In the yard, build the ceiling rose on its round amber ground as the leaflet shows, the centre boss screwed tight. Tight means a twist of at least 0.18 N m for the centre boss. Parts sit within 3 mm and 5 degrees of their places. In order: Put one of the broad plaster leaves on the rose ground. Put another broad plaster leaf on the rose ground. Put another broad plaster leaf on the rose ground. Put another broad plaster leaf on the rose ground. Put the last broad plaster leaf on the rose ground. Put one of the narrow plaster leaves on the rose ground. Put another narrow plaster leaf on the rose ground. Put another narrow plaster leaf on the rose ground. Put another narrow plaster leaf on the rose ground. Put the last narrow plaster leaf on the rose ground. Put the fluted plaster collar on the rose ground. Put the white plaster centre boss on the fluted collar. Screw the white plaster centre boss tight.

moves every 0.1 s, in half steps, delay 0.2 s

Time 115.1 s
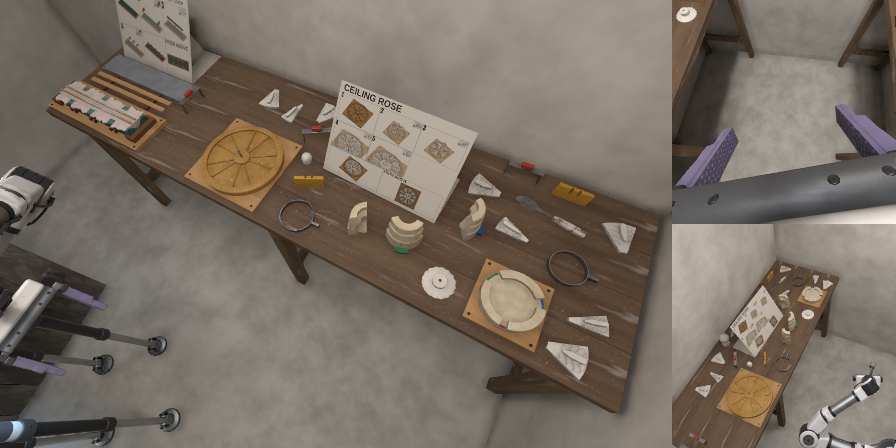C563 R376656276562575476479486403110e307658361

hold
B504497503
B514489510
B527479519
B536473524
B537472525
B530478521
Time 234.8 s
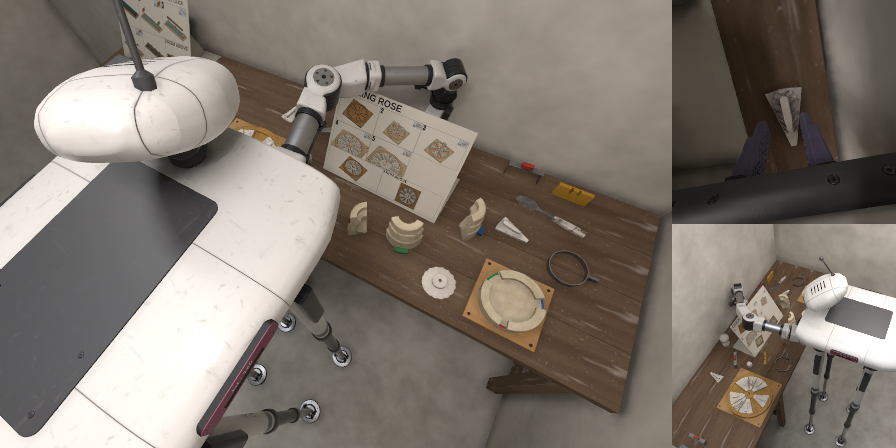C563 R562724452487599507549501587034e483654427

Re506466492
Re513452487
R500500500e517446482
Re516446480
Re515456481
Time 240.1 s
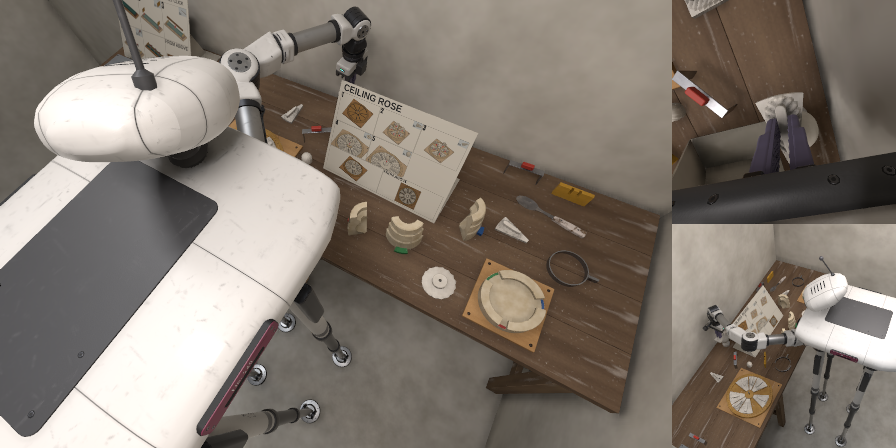C563 R494705489489599509560499580011e431639424

R424504541500538500500
R427504531502538501500
R425506520502540501500
R427506505500540500500
R428506497500538500500
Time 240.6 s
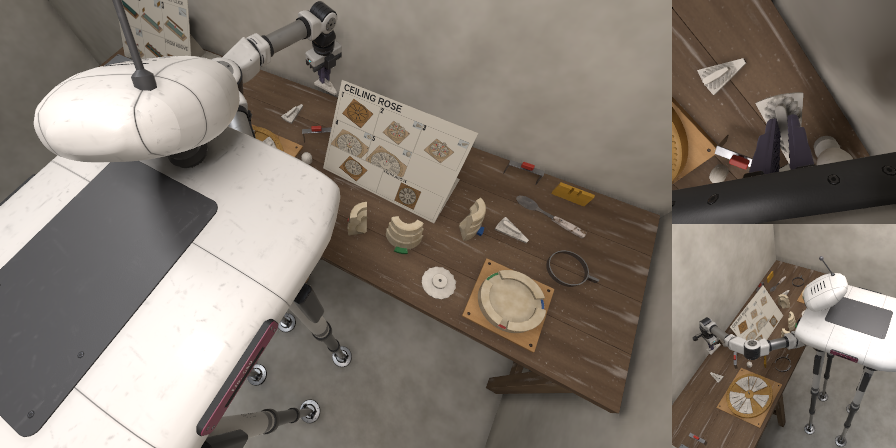C563 R473706499492599512583500555011e420642421

R429506487500538500500
R431506478500538500500
R434506470498540499500
R438506466498540499500
R440508460500538500500
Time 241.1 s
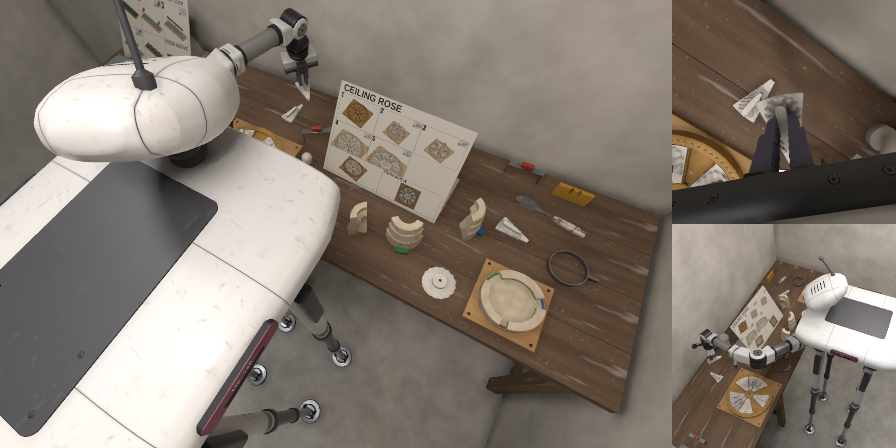C563 R455708496497599515597499523011e404643412

R441508455500538500500
R441508453500538500500
R440508450497538500500
R440510444497538500500
R438512440498538499500
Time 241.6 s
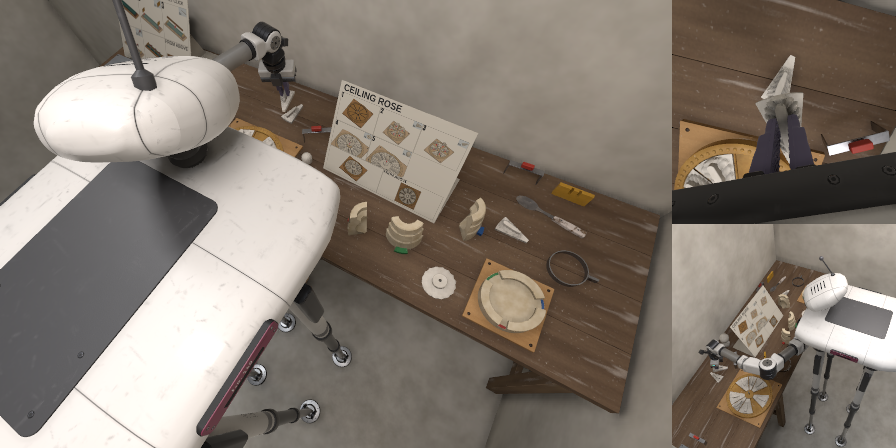C563 R438710484503599515599500485011e389645399

R431518435500538500500
R427526431500536500500
R428542433498528499500
R433554439498516499500
R452558457
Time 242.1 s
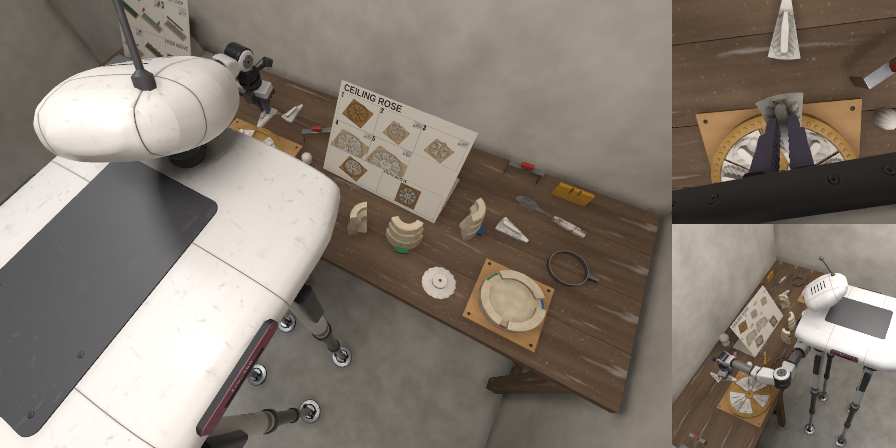C563 R422715469507599513590500456011e375649380

R473554476500502500500
R490534490
hold
R500500500
hold
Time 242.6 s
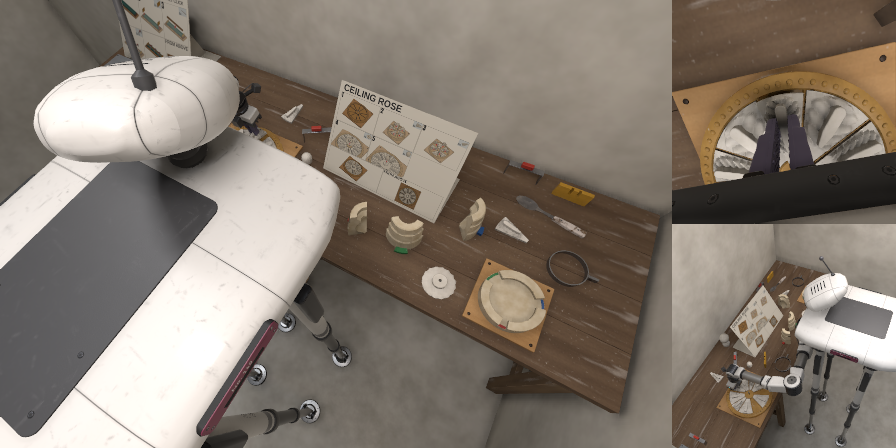C563 R413726461508599513588499452011e372654373

hold
R500500500506500499500
R500498500511502496500
R500498497515502494500
R500498497513502493500
hold
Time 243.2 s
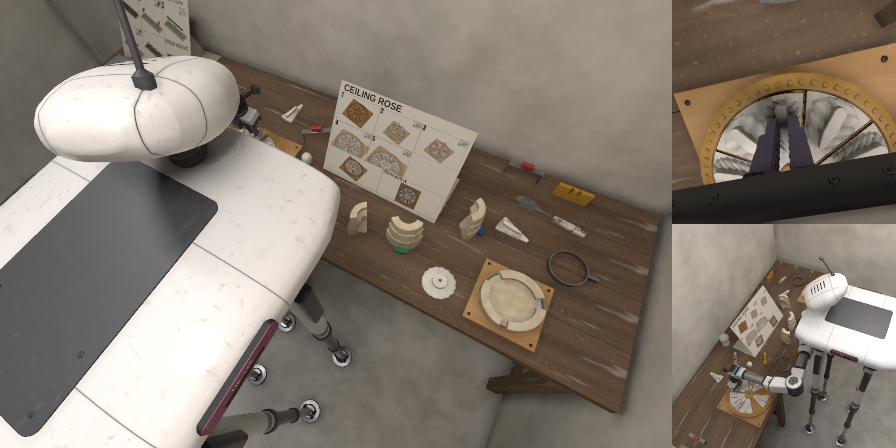C563 R413726461510598519587501451011e370655369

R500500500504500498500
hold
R500500500500500500500
Re500508503
R500506500
